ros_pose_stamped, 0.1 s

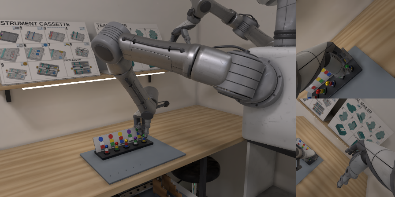R 544 -141 452, 0 0 -100, 100 0 0, 104, tips 9 -10 133, 25 112 135, 7 113 135, -11 113 131. L 622 39 63, -1 -1 -100, -93 36 1, 20, tips 16 -32 134, 26 -69 136, 7 -68 135, -11 -44 71. Base. Camera -158 824 497, 67 -70 -23, -73 -69 -2
right_pose: {position: {x: 0.5445, y: -0.1407, z: 0.4518}, orientation: {x: -0.707, y: -0.707, z: 0.001, w: 0.001}}
right_gripper: {position: 0.1037}
right_thumb: {thumb_x: 0.0088, thumb_y: -0.0100, thumb_z: 0.1331}
right_index: {index_x: 0.0249, index_y: 0.1123, index_z: 0.1349}
right_middle: {middle_x: 0.0065, middle_y: 0.1127, middle_z: 0.1353}
right_ring: {ring_x: -0.0114, ring_y: 0.1131, ring_z: 0.1313}
left_pose: {position: {x: 0.6219, y: 0.0391, z: 0.0635}, orientation: {x: 0.565, y: -0.825, z: 0.003, w: 0.009}}
left_gripper: {position: 0.0200}
left_thumb: {thumb_x: 0.0155, thumb_y: -0.0324, thumb_z: 0.1345}
left_index: {index_x: 0.0258, index_y: -0.0689, index_z: 0.1359}
left_middle: {middle_x: 0.0070, middle_y: -0.0685, middle_z: 0.1354}
left_ring: {ring_x: -0.0107, ring_y: -0.0436, ring_z: 0.0706}
base: {forward: 0.0000, left: 0.0000, turn_left: 0.000}

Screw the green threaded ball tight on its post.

right_pose: {position: {x: 0.5448, y: -0.1393, z: 0.4516}, orientation: {x: -0.707, y: -0.707, z: 0.001, w: 0.000}}
right_thumb: {thumb_x: 0.0088, thumb_y: -0.0099, thumb_z: 0.1331}
left_pose: {position: {x: 0.6209, y: 0.0409, z: 0.0625}, orientation: {x: 0.745, y: -0.667, z: -0.002, w: 0.000}}
left_gripper: {position: 0.0203}
left_thumb: {thumb_x: 0.0157, thumb_y: -0.0325, thumb_z: 0.1345}
left_index: {index_x: 0.0259, index_y: -0.0694, index_z: 0.1360}
left_middle: {middle_x: 0.0072, middle_y: -0.0682, middle_z: 0.1352}
left_ring: {ring_x: -0.0107, ring_y: -0.0437, ring_z: 0.0709}
base: {forward: -0.0002, left: 0.0001, turn_left: 0.000}
